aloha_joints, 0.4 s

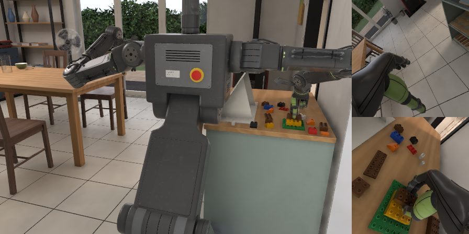R joints 76 90 -98 119 50 -43 50, 411 -400 856, 0 0 -100, 100 -4 0, 30, tips 14 23 124, 24 69 125, 6 69 125, -10 43 56, -22 42 51. L joints -3 69 34 118 73 -90 16, 387 444 1028, 0 0 -100, -100 0 0, 96, tips 15 12 123, 21 -106 124, 4 -106 125, -13 -107 122, -28 -104 102. Torso joints 398. Base. Camera -982 -286 1265, 90 31 -31, 32 -95 0
[-0.055, 1.212, 0.591, 2.063, 1.266, -1.577, 0.274, 1.00, 0.015, 0.012, 0.123, 0.021, -0.106, 0.124, 0.004, -0.106, 0.125, -0.013, -0.107, 0.122, -0.028, -0.104, 0.102, 1.335, 1.571, -1.710, 2.080, 0.874, -0.746, 0.865, 0.32, 0.014, 0.023, 0.124, 0.024, 0.069, 0.125, 0.006, 0.069, 0.125, -0.010, 0.043, 0.056, -0.022, 0.042, 0.051, 0.398, 0.000, 0.000, 0.000]

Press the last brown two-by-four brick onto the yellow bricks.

[-0.056, 1.211, 0.591, 2.064, 1.265, -1.577, 0.274, 1.00, 0.015, 0.012, 0.123, 0.021, -0.106, 0.124, 0.004, -0.106, 0.125, -0.013, -0.107, 0.122, -0.028, -0.104, 0.102, 1.357, 1.600, -1.674, 2.093, 0.940, -0.785, 0.800, 0.77, 0.015, 0.002, 0.125, 0.024, 0.091, 0.125, 0.006, 0.091, 0.126, -0.010, 0.041, 0.063, -0.021, 0.040, 0.057, 0.398, 0.000, 0.000, 0.000]
